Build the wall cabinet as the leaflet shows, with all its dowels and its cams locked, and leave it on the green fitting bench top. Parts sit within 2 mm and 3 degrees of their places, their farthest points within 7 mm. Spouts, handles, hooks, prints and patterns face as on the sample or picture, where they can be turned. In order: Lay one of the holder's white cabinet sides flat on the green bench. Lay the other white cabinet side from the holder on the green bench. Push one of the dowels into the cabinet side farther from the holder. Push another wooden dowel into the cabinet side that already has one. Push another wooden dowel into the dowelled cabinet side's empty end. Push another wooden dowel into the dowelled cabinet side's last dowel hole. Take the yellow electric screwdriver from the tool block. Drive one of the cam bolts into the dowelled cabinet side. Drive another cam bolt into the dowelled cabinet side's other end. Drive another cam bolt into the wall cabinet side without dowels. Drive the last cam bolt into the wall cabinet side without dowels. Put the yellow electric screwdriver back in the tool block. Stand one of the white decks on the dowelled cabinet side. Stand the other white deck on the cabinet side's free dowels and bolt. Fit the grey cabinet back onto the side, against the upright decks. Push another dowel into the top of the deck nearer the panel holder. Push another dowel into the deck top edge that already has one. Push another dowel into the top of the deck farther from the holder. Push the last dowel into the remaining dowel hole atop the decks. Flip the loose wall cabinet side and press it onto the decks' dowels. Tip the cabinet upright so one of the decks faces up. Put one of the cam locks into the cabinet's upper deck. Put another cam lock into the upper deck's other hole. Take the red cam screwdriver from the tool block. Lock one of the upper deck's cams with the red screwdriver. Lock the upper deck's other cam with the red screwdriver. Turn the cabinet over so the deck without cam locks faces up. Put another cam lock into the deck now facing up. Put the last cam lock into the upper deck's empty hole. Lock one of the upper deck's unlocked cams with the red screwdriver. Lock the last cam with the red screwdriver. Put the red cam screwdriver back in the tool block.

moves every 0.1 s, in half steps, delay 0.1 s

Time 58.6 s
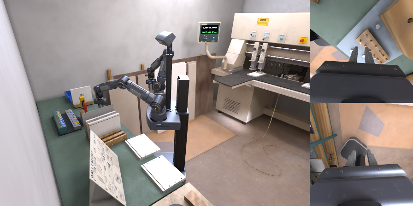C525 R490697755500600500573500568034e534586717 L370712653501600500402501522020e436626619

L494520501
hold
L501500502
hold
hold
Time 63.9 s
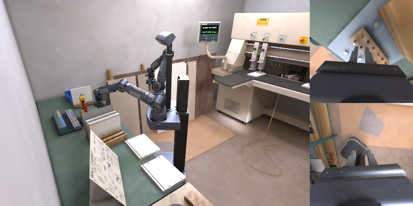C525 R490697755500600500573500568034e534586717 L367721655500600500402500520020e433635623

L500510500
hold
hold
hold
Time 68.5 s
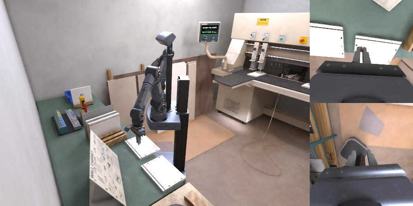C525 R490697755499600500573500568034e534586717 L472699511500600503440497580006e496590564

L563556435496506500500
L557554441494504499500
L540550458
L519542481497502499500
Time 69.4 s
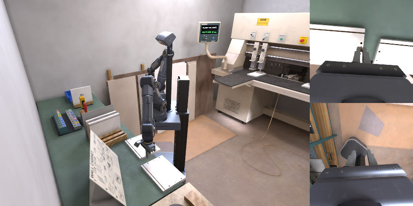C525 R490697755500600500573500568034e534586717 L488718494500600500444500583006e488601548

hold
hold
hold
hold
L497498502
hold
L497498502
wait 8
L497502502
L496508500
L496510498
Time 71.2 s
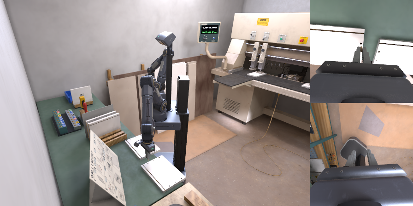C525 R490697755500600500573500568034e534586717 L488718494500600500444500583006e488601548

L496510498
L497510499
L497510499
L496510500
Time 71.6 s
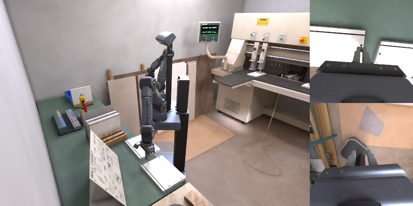C525 R490697754500600500573500568034e534586717 L488721493500600500444500583006e487603546

L497510502
L498510501
L498510501
L498510501
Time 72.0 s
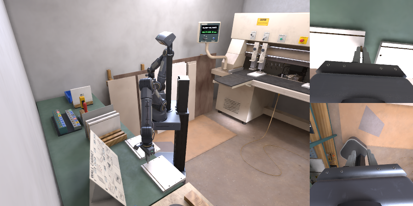C525 R490697755500600500573500568034e534586717 L487723493500600500444500583006e486605545

L497510502
L498510504
L497510502
hold
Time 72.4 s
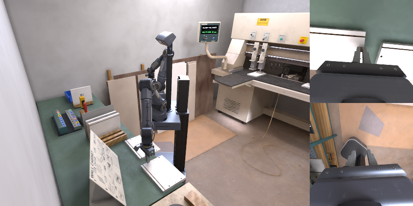C525 R490697755499600500573500568034e534586717 L487725493500600499444501583006e486606544

L498500501
hold
hold
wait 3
L497502502
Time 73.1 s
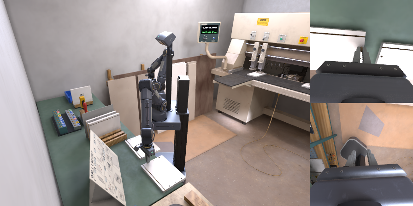C525 R490697755499600500573500568034e534586717 L487725493500600500444500583006e486606543

L497504502500500500510
hold
hold
hold
L499496503
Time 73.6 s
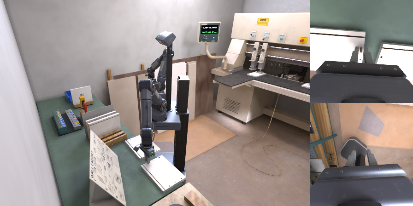C525 R490697754500600500573500568034e534586717 L487725493500600500444500583016e486606543

L499488503
L499480503
L499478503
L497480502
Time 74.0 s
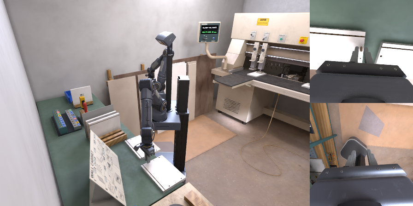C525 R490697755499600500573500568034e534586717 L487723493500600500444500583016e486605544

L497488502
hold
hold
L498500501500500500484
hold
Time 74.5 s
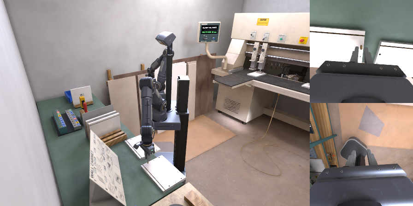C525 R490697754500600500573500568034e534586717 L487721493500600500444500583016e487604546

hold
hold
hold
hold
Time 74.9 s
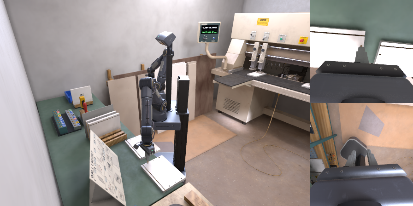C525 R490697755500600500573500568034e534586717 L487721493500600500444500583000e487604545

L499502503
L499512503
L498520504
L497522502
L497528502
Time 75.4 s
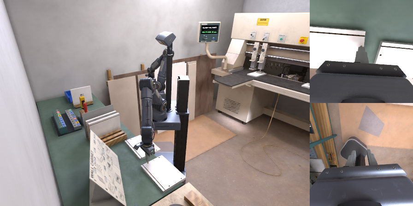C525 R490697755499600500573500568034e534586717 L487722493500600500444500583000e486604544

L497532502
L497532502
hold
hold
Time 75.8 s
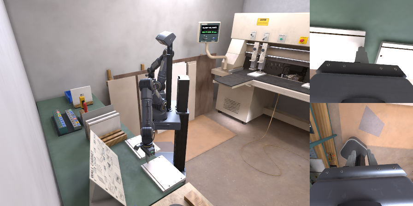C525 R490697755499600500573501568034e534586717 L487724493500600499444501583000e486606543

hold
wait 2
L497512502
L496490505502500499520
L490468518500496500500
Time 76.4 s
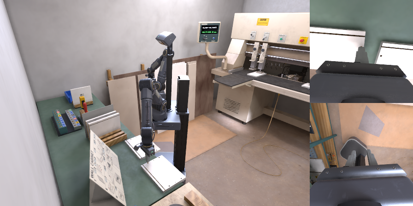C525 R490697754500600500573500568034e534586717 L487724493500600500444500583000e486606544

L484450538498492501500
L475446565498486501500
L465450583500484500500
L459454594502484499500
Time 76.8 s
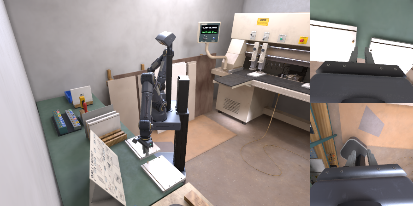C525 R490697755499600500573500568034e534586717 L483714503500600499438500578020e489598553

L459458596502486499500
L458460599500486500500
L457464600500486500500
L455466599502488499500
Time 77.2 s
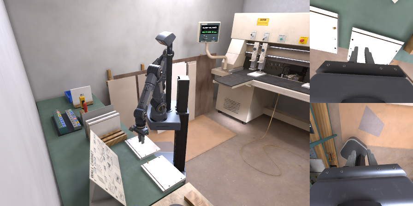C525 R490697755500600500573500568034e534586717 L475705523500600499430500571020e500588567

L454468600502488499500
L453470602500488500500
L452474601500490500500
L450476602502490499500
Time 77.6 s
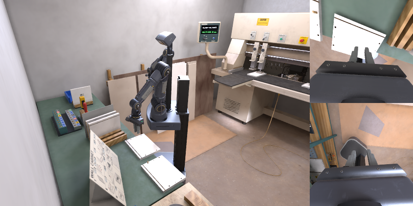C525 R490697755500600500573500568034e534586717 L465698545500600499424501565020e514586572

L449476603502488499500
L449478600501488502500
L448480601501490502500
L443482602503490501500
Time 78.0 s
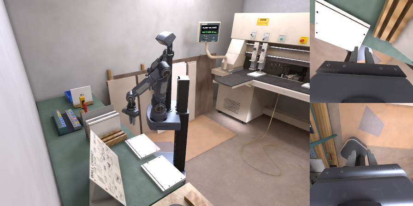C525 R490697755500600500573500568034e534586717 L455693566500600499420501559020e516586572

L442484600503490501500
L442488600502490499500
L440490601502490499500
L438490598503490501500
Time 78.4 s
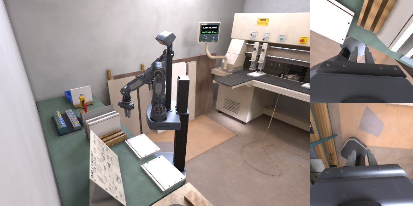C525 R490697755499600500573500568034e534586717 L443689587500600499416501554020e506586570

L438492598503490501500
L436496597500490500500
L433498596500490500500
L430502596501490502500
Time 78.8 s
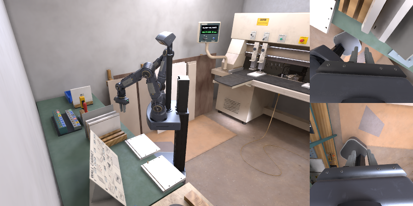C525 R490697755499600500573500568034e534586717 L430688608501600499412501547020e488587573

L430504591501490502500
L427508591501490502500
L426512586500490500500
L422516582500490500500
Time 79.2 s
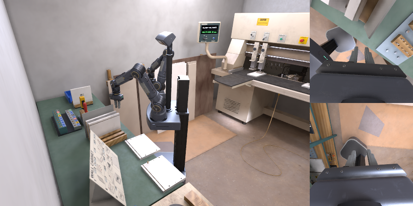C525 R490697755499600500573500568034e534586717 L415689628500600500409500540020e470592584

L419520579501490502500
L417524575501490502500
L416528569501490502500
L413536564501490502500
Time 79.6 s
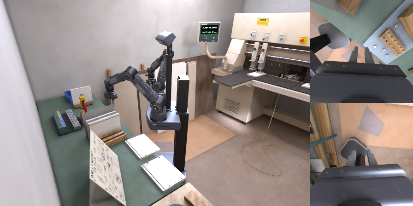C525 R490697755500600500573500568034e534586717 L398693644500600500406501533020e454601598

L409542559500490500500
L408546553500490500500
L409550543501490502500
L411556532501490502500
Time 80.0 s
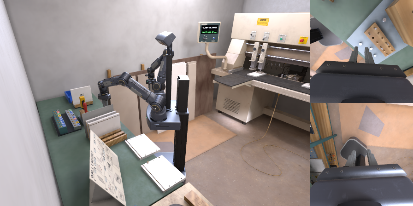C525 R490697755500600500573500568034e534586717 L379702657501600500403501526020e440617612

L418556523501490502500
L441552515
L469544507499498503500
L487526501499498503500
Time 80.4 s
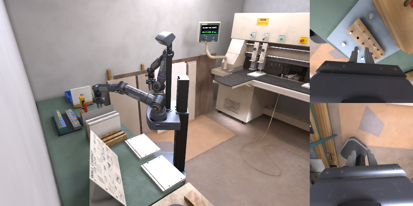C525 R490697755500600500573500568034e534586717 L364714661501600500402501520020e431639623

hold
hold
hold
hold
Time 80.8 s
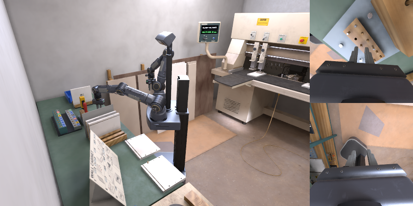C525 R490697755500600500573500568034e534586717 L363716661500600500402500520020e430642624

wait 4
L501502502
hold
L500502500
hold
hold
L500514500
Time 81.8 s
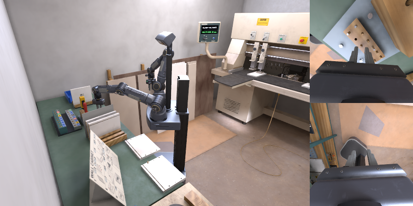C525 R490697755500600500573500568034e534586717 L363716661500600500402500520020e430642624

L500528500
L500534500499500498500
L500530500499500498480
L500518500
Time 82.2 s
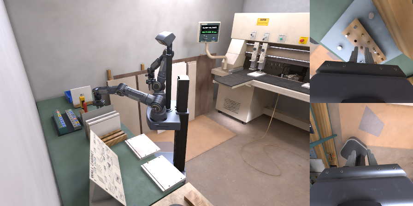C525 R490697755500600500573500568034e534586717 L363721661500600500402500520020e430645624

L501508502
hold
hold
hold
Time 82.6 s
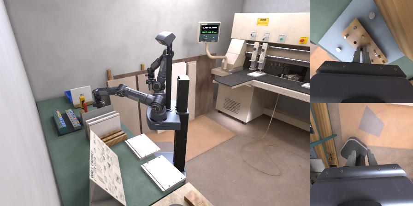C525 R490697755500600500573500568034e534586717 L363723661500600499402500520006e429646624

hold
L499482503
L498460501
L498432497
L497416488498502504500
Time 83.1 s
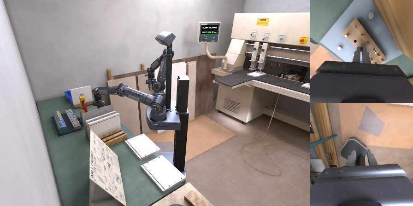C525 R490697755500600500573500568034e534586717 L363719661500600500402500520006e430644624

L488400462491506508500
L483394435484510512500e516436469
L480396418483512515500
L481398413482510516500
